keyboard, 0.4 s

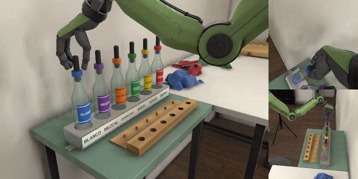R -163 174 603, 0 100 0, -97 0 23, 31, tips 15 22 125, 21 68 126, 4 68 126, -13 63 122. Base. Camera 1237, 0 38 92, 100 1 0

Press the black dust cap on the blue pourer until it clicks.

> r43 z3 thumb 0 2 0 ring 0 4 0
